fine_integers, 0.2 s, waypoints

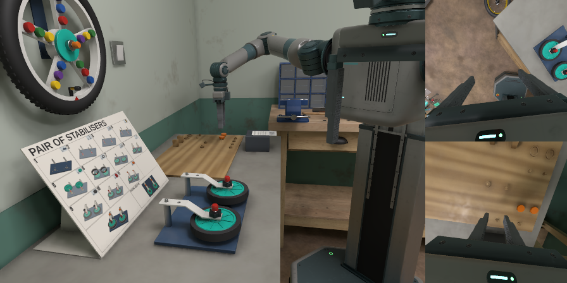R 265 -611 113, 0 1 -100, -70 -72 0, 43. L 562 299 305, 0 0 -100, 26 -97 0, 128. Base. Camera 978 519 442, -48 -83 -29, -86 51 -4
26496,-61108,11338,-29059,11789,56,4293,56227,29901,30471,-31127,-4076,-32,12800,0,0,0

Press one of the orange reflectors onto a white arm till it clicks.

22779,-67239,10270,-29129,11834,30,4294,56228,29905,30433,-31119,-4076,-33,12800,-4,-2,-4
